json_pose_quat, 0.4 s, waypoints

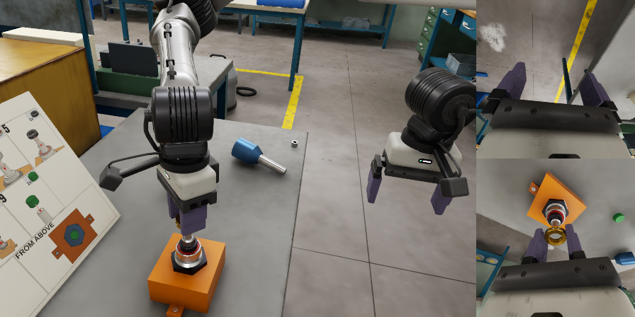R 574 -370 951, 0 0 -100, -71 -71 0, 34. L 447 -35 968, 0 0 -100, 0 -100 0, 94. Camera 960 -215 1319, -83 -17 -53, -23 97 4
{"right": {"position": [0.574, -0.370, 0.951], "rotation": [0.001, -0.924, 0.381, -0.001], "gripper": 0.034}, "left": {"position": [0.447, -0.035, 0.968], "rotation": [0.000, 1.000, 0.000, 0.000], "gripper": 0.094}}

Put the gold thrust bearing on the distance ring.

{"right": {"position": [0.573, -0.371, 0.925], "rotation": [0.000, -0.924, 0.382, 0.000], "gripper": 0.001}}
